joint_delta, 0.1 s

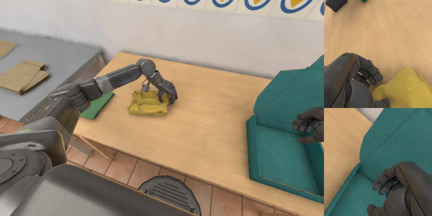R joints 114 86 -104 136 -113 71 -126, 377 -317 203, 0 0 -100, 100 0 0, 26, tips 15 26 124, 21 68 125, 4 67 126, -13 67 122, -28 70 109. L joints 62 40 -65 84 89 -66 -45, 507 148 33, -1 6 -100, -19 98 6, 34, tips 15 -23 125, 21 -71 125, 4 -71 125, -13 -71 122, -28 -73 110. Torso joints 284. Base. Head 18 51. Camera 86 23 565, 56 20 -80, 32 -95 -2

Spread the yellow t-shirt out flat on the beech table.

R500500500500500500500501t500500500i500500500m500501500r500500500l500499500 L489497504491506509487501t500500500i500500500m500500500r501500500l500500499 B500500500
